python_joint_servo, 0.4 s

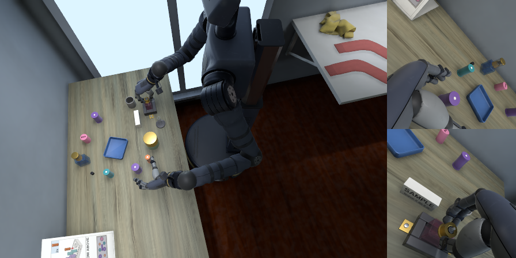R joints 26 9 -54 120 1 -100 44, 425 26 92, 0 0 -100, 97 23 0, 20, tips 15 28 124, 24 62 125, 6 64 125, -10 42 56, -22 42 51. L joints -33 19 48 125 72 -58 61, 373 417 147, 64 -70 -32, -58 -71 40, 96, tips 15 12 123, 21 -106 124, 4 -106 125, -13 -107 122, -28 -104 102. Torso joints 717. Base. Camera 120 673 1107, 5 -43 -90, -100 -4 -3
right.servo_j([0.450, 0.151, -0.948, 2.087, 0.021, -1.742, 0.774])
right.gripper.move(0.020)
right.move_thumb(0.015, 0.028, 0.124)
right.move_index(0.024, 0.062, 0.125)
right.move_middle(0.006, 0.064, 0.125)
right.move_ring(-0.010, 0.042, 0.056)
right.move_little(-0.022, 0.042, 0.051)
left.servo_j([-0.572, 0.324, 0.837, 2.190, 1.255, -1.019, 1.062])
left.gripper.move(0.096)
left.move_thumb(0.015, 0.012, 0.123)
left.move_index(0.021, -0.106, 0.124)
left.move_middle(0.004, -0.106, 0.125)
left.move_ring(-0.013, -0.107, 0.122)
left.move_little(-0.028, -0.104, 0.102)
torso.move(0.717)
base.move(0.000, 0.000, 0.000)

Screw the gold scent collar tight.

right.servo_j([0.537, 0.309, -0.905, 2.067, 0.489, -1.469, 0.310])
right.gripper.move(0.034)
right.move_thumb(0.015, 0.022, 0.124)
right.move_index(0.024, 0.071, 0.125)
right.move_middle(0.006, 0.071, 0.125)
right.move_ring(-0.010, 0.042, 0.060)
right.move_little(-0.022, 0.041, 0.054)
left.servo_j([-0.572, 0.324, 0.838, 2.188, 1.257, -1.019, 1.060])
